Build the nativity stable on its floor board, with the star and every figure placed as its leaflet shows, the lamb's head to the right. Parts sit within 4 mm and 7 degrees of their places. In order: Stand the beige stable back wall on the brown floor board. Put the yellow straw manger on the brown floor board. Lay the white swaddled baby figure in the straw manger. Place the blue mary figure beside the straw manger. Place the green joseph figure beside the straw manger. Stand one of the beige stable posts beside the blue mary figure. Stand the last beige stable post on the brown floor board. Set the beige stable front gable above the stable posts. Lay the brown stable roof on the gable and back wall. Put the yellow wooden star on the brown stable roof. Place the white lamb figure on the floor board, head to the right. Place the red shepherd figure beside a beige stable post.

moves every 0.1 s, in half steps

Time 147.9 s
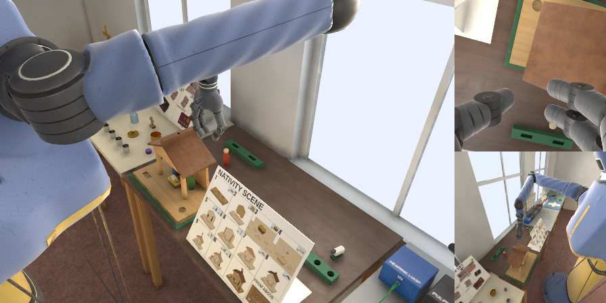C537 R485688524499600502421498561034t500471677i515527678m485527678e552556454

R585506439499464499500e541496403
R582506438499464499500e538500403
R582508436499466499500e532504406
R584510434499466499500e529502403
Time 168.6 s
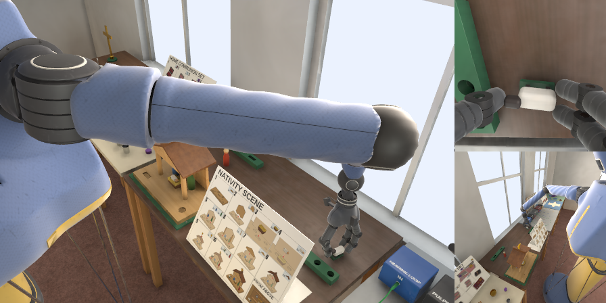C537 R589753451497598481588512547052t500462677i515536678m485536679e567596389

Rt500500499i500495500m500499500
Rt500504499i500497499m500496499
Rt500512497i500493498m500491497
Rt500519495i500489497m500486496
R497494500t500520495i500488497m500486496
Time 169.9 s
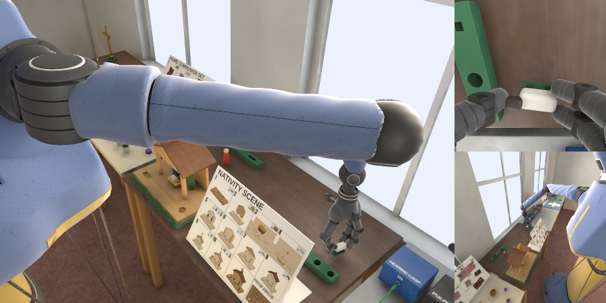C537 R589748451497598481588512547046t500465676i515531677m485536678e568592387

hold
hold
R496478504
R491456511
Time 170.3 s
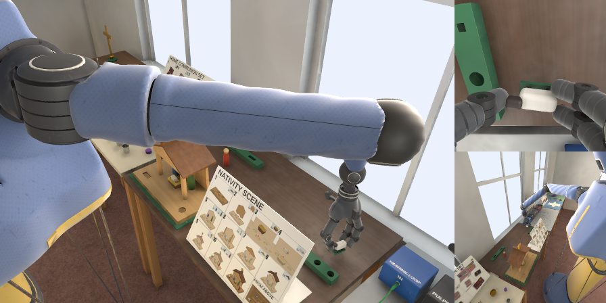C537 R589745452497598481588512547046t500465676i515531677m485536678e568592386

R481432524
R467420535500498500500e504468510
R448420544500488500500e504462518
R434426549499480501500
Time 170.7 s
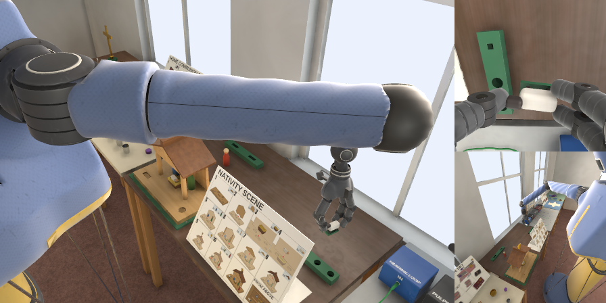C537 R581729460499598481585511552046t500465676i515531677m485536678e568584386

R424432550499472501500
R417438549500468500500
R411440546500466500500e502476531
R410442544500466500500
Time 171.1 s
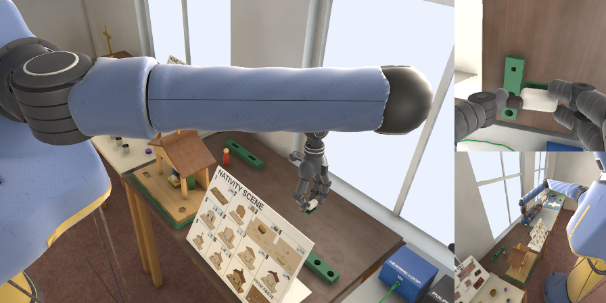C537 R563716470504598482570510571044t500466676i515527677m485537679e568578391

R411442543499466501500i500496499m500480495
R410442542499466501500e499474545
R410442542499466501500i500499500e497464552
R408442543501466501500e493442562
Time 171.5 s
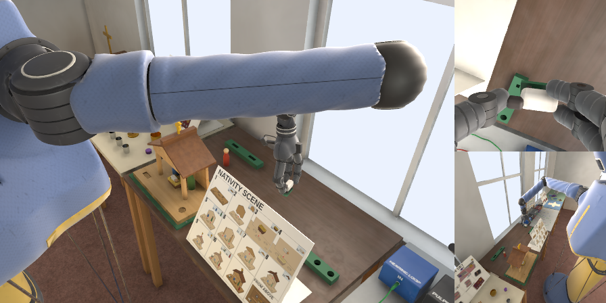C537 R544704479508598484549510587043t500466676i515526676m485537679e568571400

R407442541501466501500e490444565
R408442540499466501500e490458562
R407446539499466501500e487464565
R407448541500466503500e478442576
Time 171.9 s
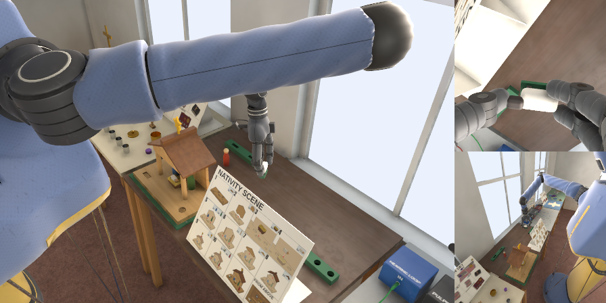C537 R525692488512598487524510597043t500466676i515526676m485537679e565560415

R406450540500466503500e475440576
R401454539501466501500e476456570
R400458537501466501500e474472571
R399464536499466501500e473474576
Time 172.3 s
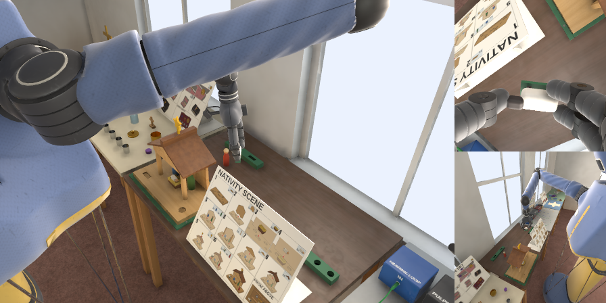C537 R504683496514599491498509600043t500466676i515526676m485537679e559548433

R397468537500466503500e458458587
R396474536500466503500e447444592
R393480533500466503500e445460591
R389488531500466503500e450486586
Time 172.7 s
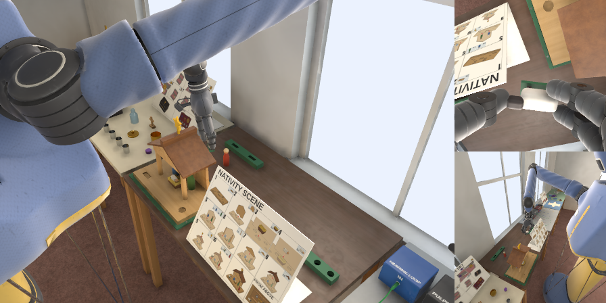C537 R481678504515599495472509596043t500466676i515526676m485537679e547538455

R392496528501466501500e450502586
R392504526501466501500e450512586
R390512524500466503500i500500501m500479494e443518588
R392520523500466503500e437522588
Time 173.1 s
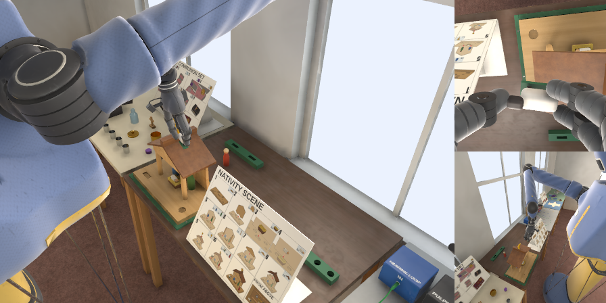C537 R461679509515599499451508587043t500466676i515526677m485537679e533539476

R392528523501468501500e434528587
R395532523501472501500e433536583
R399538527501484501500e430544580
R403544531500494500500e429550579
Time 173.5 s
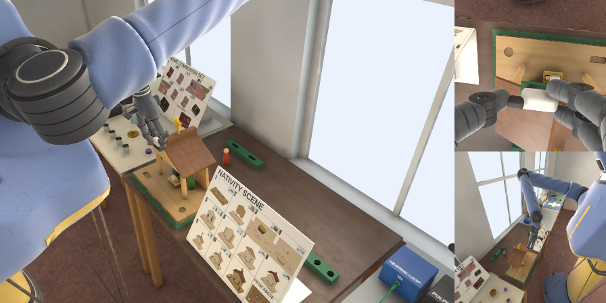C537 R435688515514599502435508576043t500467676i515527677m485538679e516546497

R411552540e430556572
R418560545e435562562
R429566551501500501500e441564551
R442572555e447566543
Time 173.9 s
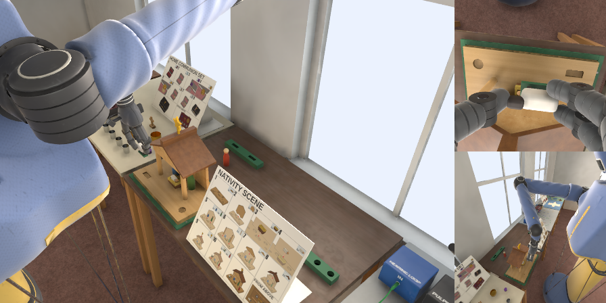C537 R419702526514599501435508575043t500467676i515527677m485538679e499559512

R459572556e461562532
R473574556e475574521
R482578556
R486586558
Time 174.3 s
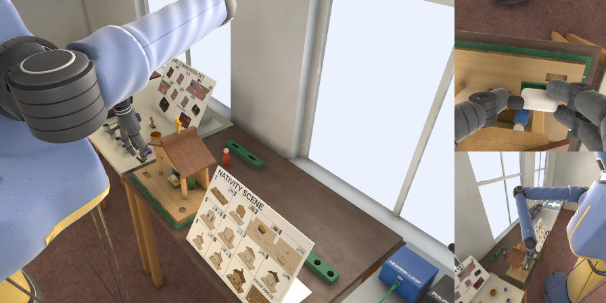C537 R412719538514599501435509575043t500467676i515527677m485538679e491574518

R490588554
R495586547
R499576534
R502564520e500562494
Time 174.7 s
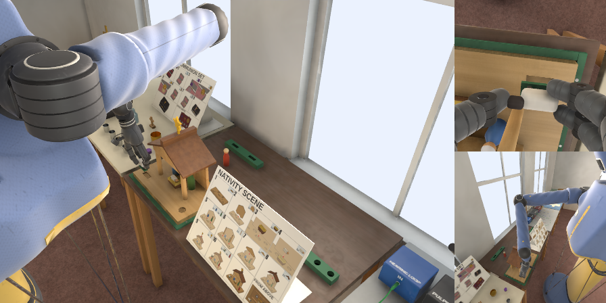C537 R411736546514599501435509575043t500467676i515527677m485538679e485589520

R504546510e510564488
R504532504e516556485
R504518502e512534489
Re506514494
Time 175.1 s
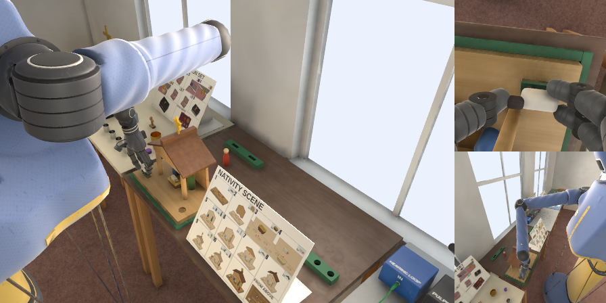C537 R412744548514599501435508575043t500467676i515527677m485538679e486600518

hold
hold
R500504500501500501500
R503510500
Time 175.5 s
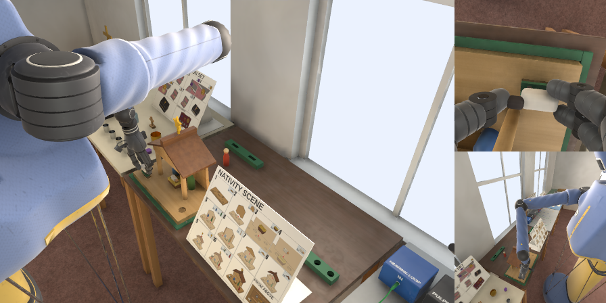C537 R412745548513599502435507576043t500467676i515527677m485538679e487601517

R503512500
R500508500
Rt500515496m500477494
R499498499500500500500
hold
